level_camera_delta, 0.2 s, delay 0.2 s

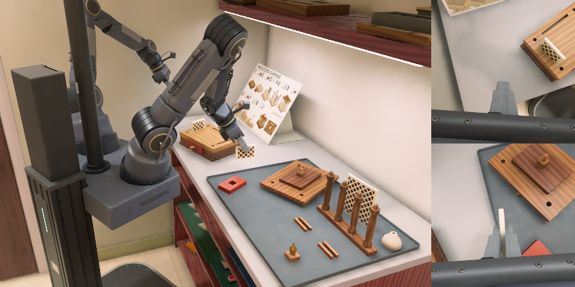R 115 595 1236, 54 83 9, 18 -1 -98, 6. L -185 520 1666, 50 86 2, -4 4 -100, 0. Base. Camera 707, 0 42 91, 100 -1 0

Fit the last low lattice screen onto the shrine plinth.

R461493593499467502494 L500500500
